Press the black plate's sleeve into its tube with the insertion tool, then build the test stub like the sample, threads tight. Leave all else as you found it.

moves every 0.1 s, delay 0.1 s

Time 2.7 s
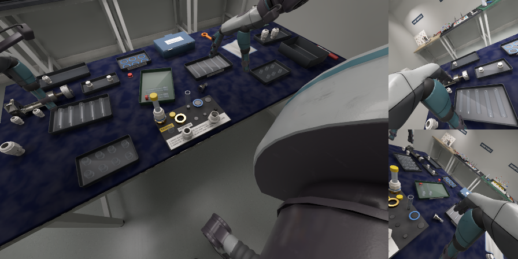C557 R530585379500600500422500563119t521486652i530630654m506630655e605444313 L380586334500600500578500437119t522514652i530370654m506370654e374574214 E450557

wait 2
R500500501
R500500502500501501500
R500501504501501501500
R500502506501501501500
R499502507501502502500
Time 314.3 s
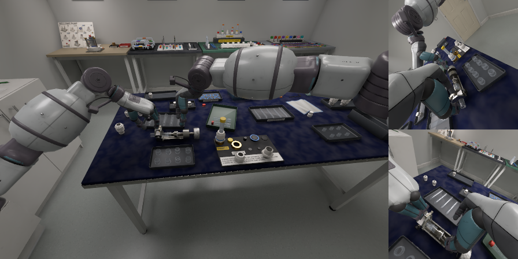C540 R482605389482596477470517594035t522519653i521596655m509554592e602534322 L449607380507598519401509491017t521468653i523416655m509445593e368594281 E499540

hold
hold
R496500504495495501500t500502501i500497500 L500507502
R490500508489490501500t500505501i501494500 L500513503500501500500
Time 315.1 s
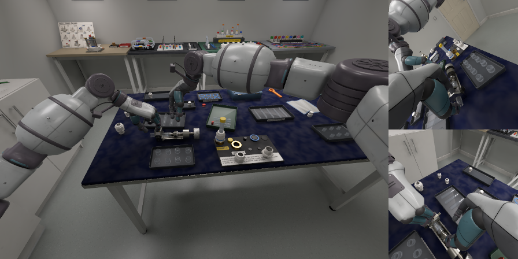C540 R475604393489585449448539576025t522526653i522590655m509554592e588541328 L449613381507598518401509492017t521468653i523416655m509445593e369596281 E499540

R477509509486485502500t500501500 L499511501500500500500
R471526505491490501500t501509498i501490498m500500498 L499512501
R472537500495495500500t500502500i500499500m500500501e456519502 L499517501
R484534494 L499521501i500501500
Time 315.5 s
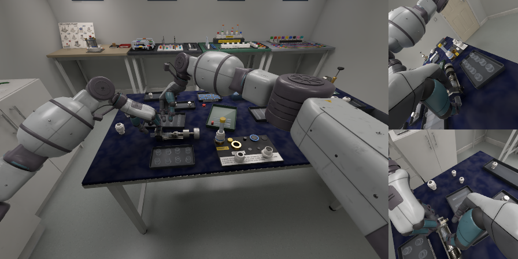C540 R464611395499574433434550556016t522532653i523582654m509554591e561550333 L449615382509598519401510493017t521468653i523415655m509445593e369597281 E499540

R497525490 L499524501
R502514489
R501505491
R500499495 L499524502
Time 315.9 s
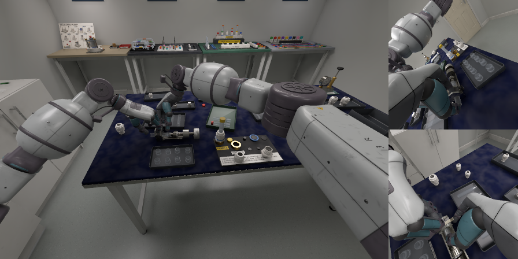C540 R462618390499574433434550556019t521530653i522586655m509554593e559555333 L449615382511597520401513493017t521468653i523416654m509445593e369599280 E499540

R500496499 L499524503
R501495500 L499523504
R500495500 L499523505
R499494500i501493499
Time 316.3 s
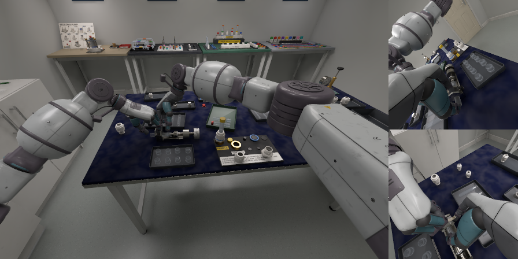C540 R463616388499574433434550556023t521530653i521593656m509554593e563554333 L449615382512597520401514493017t521468653i523416654m509445593e369599280 E499540

R499494501i502489499 L499523505
R499493501i502486498 Li500500501
R498491501i502483498 L498523505
R498490501i503481497
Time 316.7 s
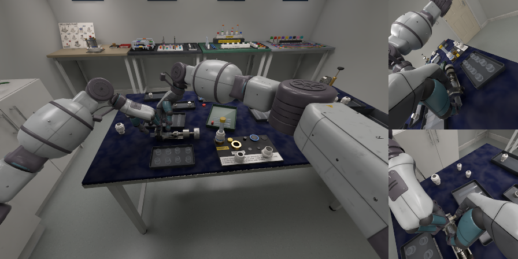C540 R464615388500574433435551556025t521530653i521597656m509554593e564553333 L450615382512597519401514494017t521468653i523417654m509445593e370599281 E499540

R499495500i502483497
R500497500i503482497 L499521503
R500496499i503483497e502493501 L498519501
R501496499i502486498 L498516500i499499502
